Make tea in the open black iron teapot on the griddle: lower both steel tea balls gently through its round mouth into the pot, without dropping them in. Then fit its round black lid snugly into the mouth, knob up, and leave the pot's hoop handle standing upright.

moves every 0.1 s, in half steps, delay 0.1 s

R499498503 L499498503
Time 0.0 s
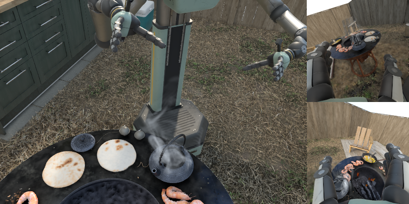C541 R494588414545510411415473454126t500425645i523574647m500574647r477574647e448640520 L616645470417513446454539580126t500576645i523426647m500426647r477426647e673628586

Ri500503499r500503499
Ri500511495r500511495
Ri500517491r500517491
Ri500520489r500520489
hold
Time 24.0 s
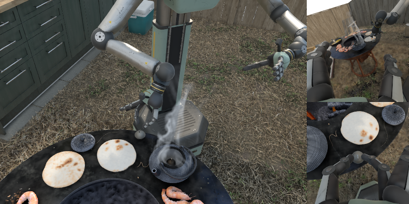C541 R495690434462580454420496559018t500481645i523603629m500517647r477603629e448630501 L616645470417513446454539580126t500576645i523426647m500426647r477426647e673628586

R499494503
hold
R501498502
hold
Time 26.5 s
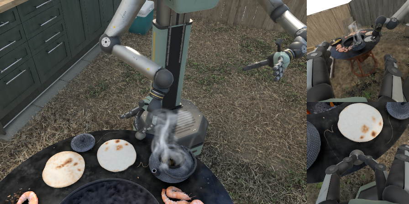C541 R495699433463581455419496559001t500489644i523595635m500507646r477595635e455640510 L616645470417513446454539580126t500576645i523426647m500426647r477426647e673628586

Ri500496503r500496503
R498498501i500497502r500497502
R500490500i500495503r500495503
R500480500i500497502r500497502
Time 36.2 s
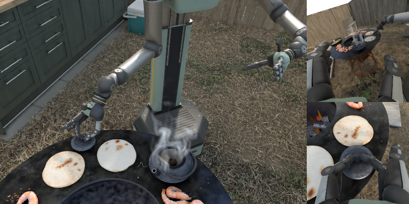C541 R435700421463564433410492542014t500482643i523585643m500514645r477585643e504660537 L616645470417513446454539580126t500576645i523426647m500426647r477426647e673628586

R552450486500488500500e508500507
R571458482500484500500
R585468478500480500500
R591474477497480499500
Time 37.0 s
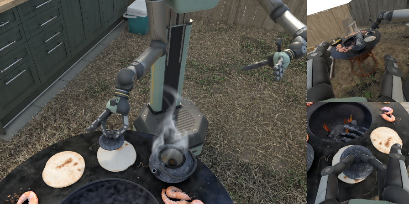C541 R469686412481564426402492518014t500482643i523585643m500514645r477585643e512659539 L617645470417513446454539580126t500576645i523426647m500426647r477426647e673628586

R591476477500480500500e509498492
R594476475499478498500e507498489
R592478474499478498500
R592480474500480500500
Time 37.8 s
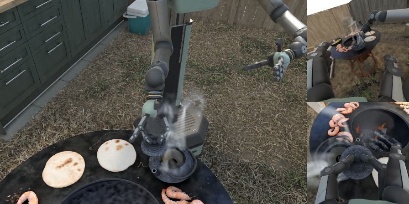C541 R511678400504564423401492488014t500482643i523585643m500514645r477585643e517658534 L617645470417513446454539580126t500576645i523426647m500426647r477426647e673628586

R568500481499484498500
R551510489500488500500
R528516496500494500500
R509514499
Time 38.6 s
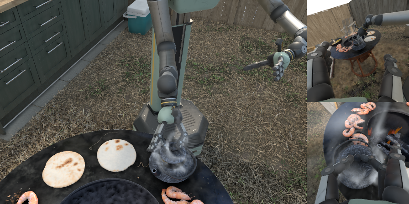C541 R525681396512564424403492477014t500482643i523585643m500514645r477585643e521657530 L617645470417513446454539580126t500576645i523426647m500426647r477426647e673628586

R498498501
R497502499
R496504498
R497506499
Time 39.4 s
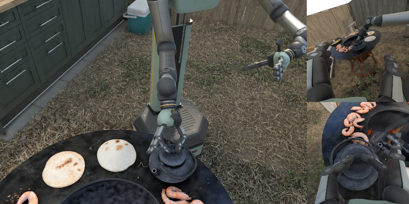C541 R525684395512564424403492477014t500482643i523585643m500514645r477585643e521657529 L617645470417513446454539580126t500576645i523426647m500426647r477426647e673628586

R497508502
R497508502
R499508503
R499508503
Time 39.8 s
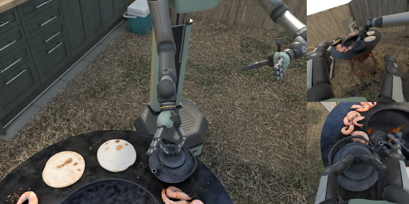C541 R525687395512564424403492478014t500482643i523585643m500514645r477585643e521657530 L617645470417513446454539580126t500576645i523426647m500426647r477426647e673628586

R499508503
R498508501
R498498501
hold
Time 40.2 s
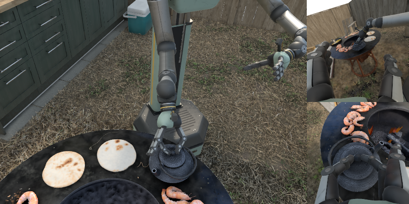C541 R525687396512563424403492478014t500482643i523585643m500514645r477585643e521657530 L617645470417513446454539580126t500576645i523426647m500426647r477426647e673628586

hold
hold
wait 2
Rt500510497i500502499m500485494r500502499
R497498502t500501500i500501500m500498500r500501500
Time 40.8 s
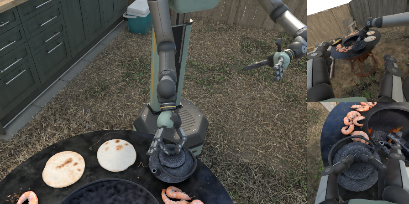C541 R525687396512564424403492477014t500482643i523585643m500514645r477585643e521657530 L617645470417513446454539580126t500576645i523426647m500426647r477426647e673628586

R497496502t500499500m500501500
R498496501
R499490503t500499499m500500499
R499482505t500501499i500499501m500498499r500499501
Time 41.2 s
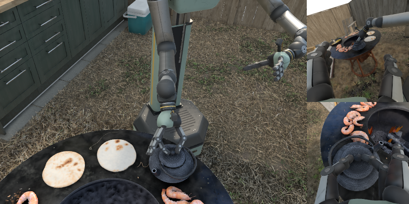C541 R525686396512564424403492478018t500480644i523585642m500516646r477585642e521657530 L617645470417513446454539580126t500576645i523426647m500426647r477426647e673628586

R503474510500500504500t500499500i500501499m500501500r500501499
R511468510502502511500t500500501i500502499m500501500r500502499
R521474509499504519500t500499501i500507495m500503501r500507495
R532484507499504526500t500498501i500519486m500503501r500519486
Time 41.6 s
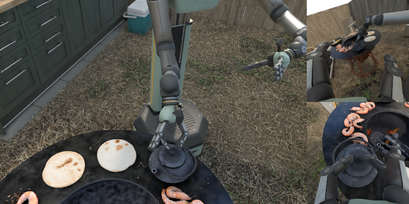C541 R527680397508565424403487478019t500480644i523584643m500516645r477584643e520657530 L617645470417513446454539580126t500576645i523426647m500426647r477426647e673628586

R539496507499506531500t500499501i500517487m500500501
R539502507500508532500t500504499i500512491m500492498r500512491
R540506509499508533500t500500501i500506494m500499500r500506494
R539508507499508533500i500503497m500502501
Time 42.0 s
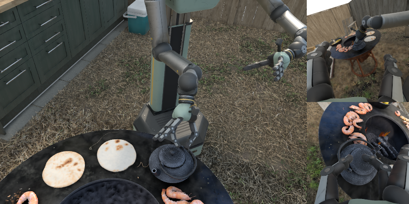C541 R535680399490564424408465483017t500480644i523600632m500515645r477600631e515657524 L617645470417513446454539580126t500576645i523426647m500426647r477426647e673628586

R539512507500508535500r500502498e538480455
R539512507500508535500m500504501
R536514507500508535500
R536516507500508532500
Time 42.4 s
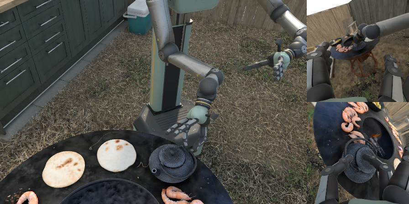C541 R544683400470558424420442488022t500479645i523602630m500519647r477603629e523653516 L617645470417513446454539580126t500576645i523426647m500426647r477426647e673628586

R536520507500508532500
R534520506500506532500
R526520501500504528500
R516520495499504522500
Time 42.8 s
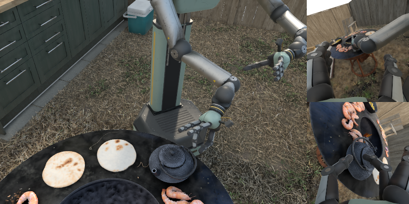C541 R551687401453548426436424492023t500479645i523602629m500519647r477603629e536646509 L617645470417513446454539580126t500576645i523426647m500426647r477426647e673628586

R506514494499504514500
R497510495
R494504497501500502500
R496500500
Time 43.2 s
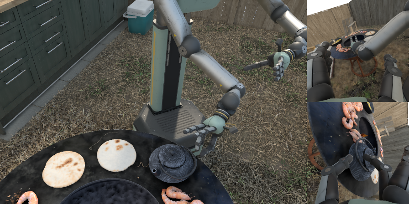C541 R552690399447543427443418493023t500479645i523602629m500519647r477603629e544638503 L617645470417513446454539580126t500576645i523426647m500426647r477426647e673628586

hold
hold
R494504497t500501500
R488510491m500499500
R481514483499500498500
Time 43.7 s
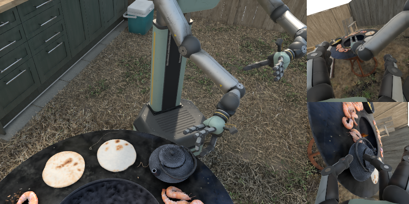C541 R552691399447543427443418493023t500479645i523602629m500519647r477603629e544638503 L617645470417513446454539580126t500576645i523426647m500426647r477426647e673628586

R478516478t500501500
R477516476m500499500
R484512481
R489504490e497486479
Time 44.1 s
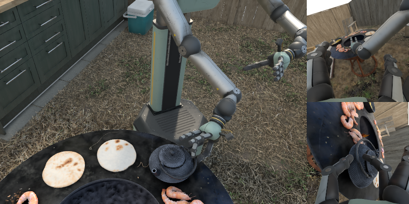C541 R548694394447543427443418494021t500480645i523602629m500518647r477603629e544635499 L617645470417513446454539580126t500576645i523426647m500426647r477426647e673628586

Re489496485
R493496500e486502487
Re485504490
Re482504489
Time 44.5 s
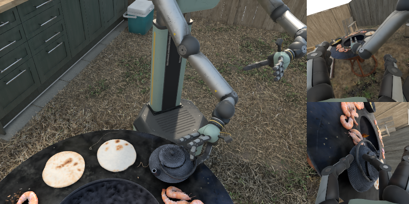C541 R548695392447543427443418493020t500480645i523602629m500518647r477603629e541635496 L617645470417513446454539580126t500576645i523426647m500426647r477426647e673628586

R498498501499500498500e480504489
Re479504487
Re478504485
R497496499e476502486
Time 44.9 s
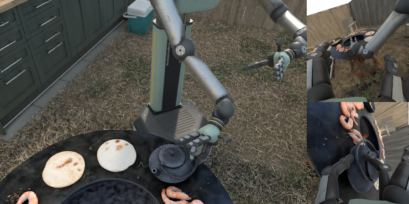C541 R547695392447543427443418494020t500480645i523602629m500518647r477603629e536636494 L617645470417513446454539580126t500576645i523426647m500426647r477426647e673628586

Re474500483
Re471500482
R498498501e470498480
Re469496479
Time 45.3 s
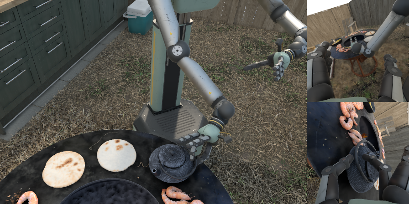C541 R547695392447543427443418494020t500480645i523602629m500518647r477603629e530637491 L617645470417513446454539580126t500576645i523426647m500426647r477426647e673628586

Re468494477
Re468492477
Re470490476
R498496501499500498500e470488476
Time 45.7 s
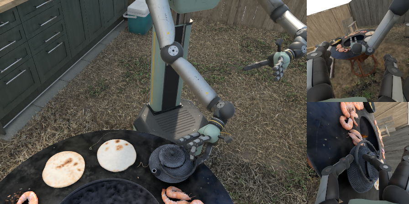C541 R547695393447543427443418494020t500480645i523602629m500518647r477603629e523636486 L617645470417513446454539580126t500576645i523426647m500426647r477426647e673628586

Re470486476
R498498501e474486478
Re477486481
R500498500e480486482
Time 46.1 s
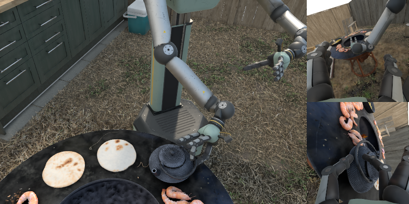C541 R547695393447542426443418494020t500480645i523602629m500518647r477603629e516633480 L617645470417513446454539580126t500576645i523426647m500426647r477426647e673628586

Re481486483
R497498499t500501500m500498500
R496500498t500506498i500498501m500491497r500498502
R496498498501500497500t500502500i500501500m500499500r500501500
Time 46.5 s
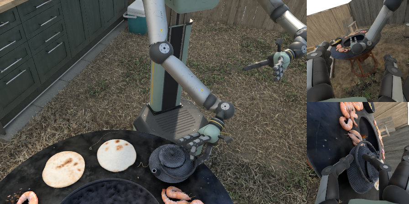C541 R547695392447542426443418494020t500480645i523602629m500518647r477603629e512630477 L617645470417513446454539580126t500576645i523426647m500426647r477426647e673628586

R497490499499502494500t500506498i500500501m500492497r500499501e494494494
R498478501497508488500t500500501i500502499m500503501r500500499e491490492
R497464499494514482500e489490490
R497460502493516476500t500499501m500504502r500503498e488492491
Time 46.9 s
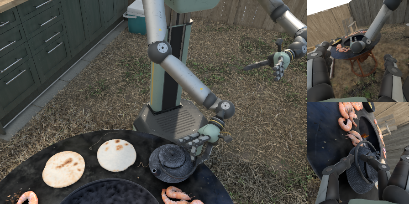C541 R547693392447545428438422497012t500482645i523603629m500513645r477600631e509629475 L617645470417513446454539580126t500576645i523426647m500426647r477426647e673628586

R493456504493518472500e482492492
R491458508493518472500e482494492
R488462512491520473500t500502499r500501499e480494493
R487466514492520475500
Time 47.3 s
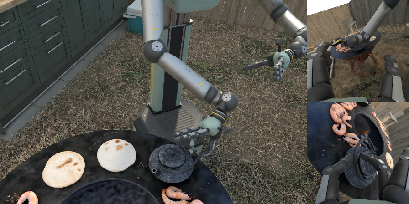C541 R546685393447551432425434509017t500481646i523603629m500516647r477602629e505627474 L617645470417513446454539580126t500576645i523426647m500426647r477426647e673627586

R485468514492518475500
R482472517493518472500t500502499
R482476520493520472500t500502499
R482478520491520473500
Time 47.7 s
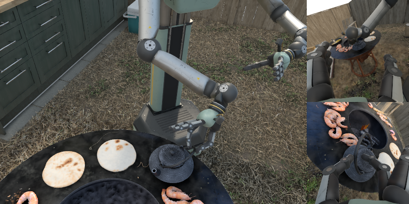C541 R543678396450559437415455526016t500482645i523603629m500516647r477602629e497625472 L617645470417513446454539580126t500576645i523426647m500426647r477426647e673627586

R482482520491520473500
R479484519494520474500
R479486519494518474500
R479490519492518475500
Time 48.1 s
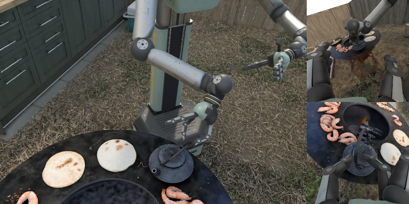C541 R540675400453565440412472539016t500482645i523603629m500516647r477602629e492625472 L617645470417513446454539580126t500576645i523426647m500426647r477426647e673627586

R479494519492518475500
R482496517495514480500
R485496514496510486500
R492496509498506492500
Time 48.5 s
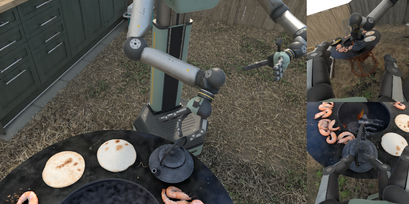C541 R536674404458570442414490551016t500483645i523603629m500516647r477602629e486625473 L617645470417513446454539580126t500576645i523426647m500426647r477426647e673627586

hold
hold
hold
Rt500497500m500503500
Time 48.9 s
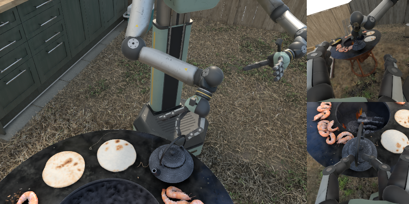C541 R535673405459571443415494553016t500483645i523603629m500516647r477602629e484625474 L617645470417513446454539580126t500576645i523426647m500426647r477426647e673627586

R499496503t500498500m500502500
R502490508t500495500m500504500
R507482517t500498500m500501500
R514466531497494499500t500495500m500504500
R516452547497486499500t500498500m500501500
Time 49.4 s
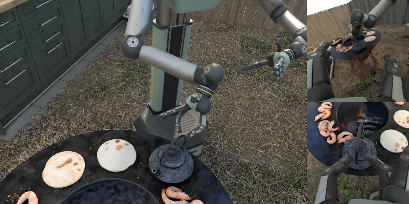C541 R536671407459571442415494553022t500479645i523603629m500519647r477602629e484623472 L617645470417513446454539580126t500576645i523426647m500426647r477426647e673627586

R511442563495478499500t500495500m500505500
R506438573493472500500t500499500m500502500
R502438575493470500500t500496500m500505500
R502444571495470499500t500499500m500501500
